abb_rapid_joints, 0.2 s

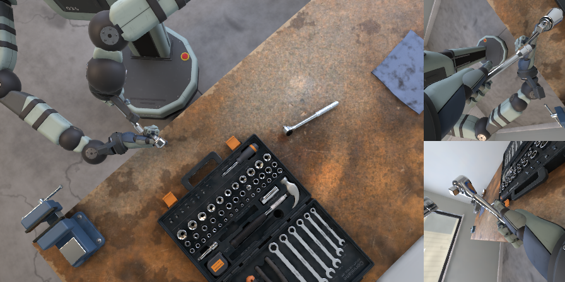R joints 79 3 81 63 -2 -53 19, 426 217 141, -79 53 29, 38 81 -45, 0, tips 54 81 66, 19 36 48, 4 36 44, -10 35 41. L joints 158 33 52 110 46 -55 149, 432 105 265, 54 -56 -63, 68 -16 72, 0, tips 46 -84 66, 19 -38 47, 4 -37 44, -10 -36 40. Torso joints 726. Camera 568 378 984, -11 -1 -99, -6 100 0
T_ROB_R: MoveAbsJ [78.8,2.7,80.9,63.1,-1.8,-52.6,19.4], vmax, fine, tool0;
T_ROB_R: g_MoveTo 0.0;
T_ROB_R: Set_thumb [53.8,80.6,66.5];
T_ROB_R: Set_index [18.8,36.3,48.4];
T_ROB_R: Set_middle [4.0,36.0,43.9];
T_ROB_R: Set_ring [-9.9,35.3,40.6];
T_ROB_L: MoveAbsJ [157.5,33.5,51.6,109.8,46.5,-55.2,148.7], vmax, fine, tool0;
T_ROB_L: g_MoveTo 0.0;
T_ROB_L: Set_thumb [46.1,-83.6,65.8];
T_ROB_L: Set_index [19.2,-38.4,47.1];
T_ROB_L: Set_middle [4.2,-37.2,44.1];
T_ROB_L: Set_ring [-10.1,-35.6,40.3];
Set_torso [725.8];

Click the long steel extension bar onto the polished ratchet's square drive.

T_ROB_R: MoveAbsJ [78.9,2.7,80.8,63.0,-1.9,-52.6,19.2], vmax, fine, tool0;
T_ROB_R: Set_thumb [53.8,80.1,67.2];
T_ROB_R: Set_index [18.8,38.0,46.8];
T_ROB_R: Set_middle [4.0,38.5,44.1];
T_ROB_R: Set_ring [-10.1,36.8,39.4];
T_ROB_L: MoveAbsJ [155.9,38.5,56.2,112.8,50.1,-48.3,152.0], vmax, fine, tool0;
T_ROB_L: Set_thumb [46.0,-83.6,65.8];
T_ROB_L: Set_index [19.2,-40.1,46.2];
T_ROB_L: Set_middle [4.1,-39.4,44.3];
T_ROB_L: Set_ring [-11.1,-37.7,39.4];
